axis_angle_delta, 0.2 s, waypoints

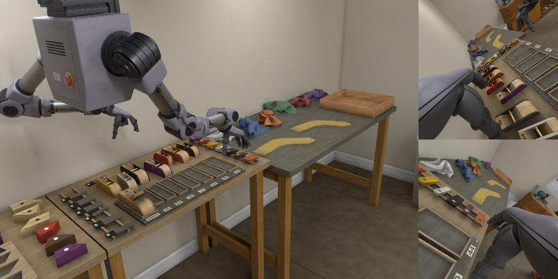R 623 -1 984, 0 0 -100, 100 0 0, 96, tips 15 -12 123, 26 105 124, 5 106 125, -16 106 122, -40 102 103. L 282 350 1089, 0 0 -100, -100 0 0, 96, tips 15 12 123, 26 -105 124, 5 -106 125, -11 -39 71, -27 -37 64. Base. Camera -510 -1097 1698, 62 68 -39, 72 -69 -6

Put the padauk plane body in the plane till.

left position: 0.3 0.1 -0.2; rotation: 0.05 -1.00 0.00 0.2; thumb: 0.0 -0.2 0.1; index: 0.0 0.1 0.1; middle: 0.0 0.2 0.0; ring: 0.0 0.0 -0.4; little: 0.0 -0.1 -0.4
